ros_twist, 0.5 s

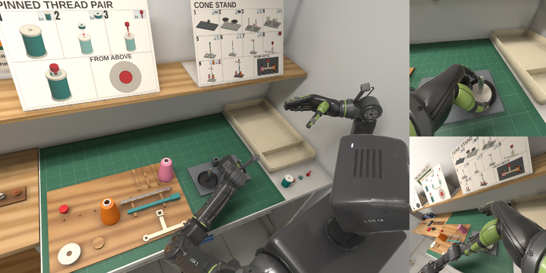R 359 -284 1183, 16 89 -42, 98 -18 0, 96, tips 15 -12 123, 21 106 124, 4 106 125, -13 107 122, -28 104 102. L 444 -169 845, -1 -58 -81, -100 4 -1, 45, tips 16 -7 125, 15 -91 125, 6 -43 74, -10 -40 64, -21 -39 59. Base. Camera 43 415 1681, 53 -48 -70, -56 -81 14

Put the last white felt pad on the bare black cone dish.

right_twist: {linear: {x: -0.001, y: 0.000, z: 0.000}, angular: {x: 0.00, y: 0.00, z: 0.00}}
right_gripper: {position: 0.096}
right_thumb: {thumb_x: 0.000, thumb_y: 0.000, thumb_z: 0.000}
right_index: {index_x: 0.000, index_y: 0.000, index_z: 0.000}
right_middle: {middle_x: 0.000, middle_y: 0.000, middle_z: 0.000}
right_ring: {ring_x: 0.000, ring_y: 0.000, ring_z: 0.000}
right_little: {little_x: 0.000, little_y: 0.000, little_z: 0.000}
left_twist: {linear: {x: 0.000, y: 0.010, z: 0.061}, angular: {x: 0.00, y: 0.00, z: 0.05}}
left_gripper: {position: 0.050}
left_thumb: {thumb_x: 0.002, thumb_y: -0.014, thumb_z: 0.001}
left_index: {index_x: 0.000, index_y: 0.000, index_z: 0.000}
left_middle: {middle_x: 0.000, middle_y: 0.000, middle_z: 0.000}
left_ring: {ring_x: 0.000, ring_y: 0.000, ring_z: 0.005}
left_little: {little_x: 0.000, little_y: 0.000, little_z: 0.000}
cmd_vel: {linear: {x: 0.000, y: 0.000}, angular: {z: 0.000}}
